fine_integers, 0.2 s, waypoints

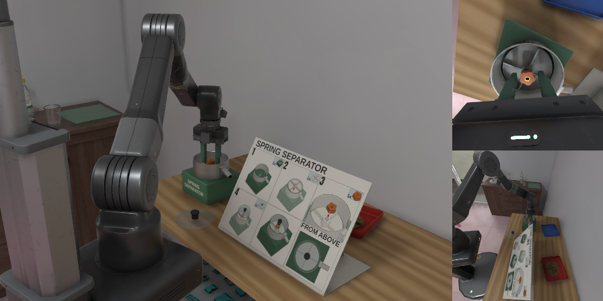R 631 230 126, 1 1 -100, 26 -97 0, 39. Base. Camera -568 -758 777, 74 57 -37, 61 -79 0
63058,23009,12643,-31096,-4075,-94,3877,0,0,0

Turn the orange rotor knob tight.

63066,22959,12625,-31131,-4075,-44,0,-3,-3,-1
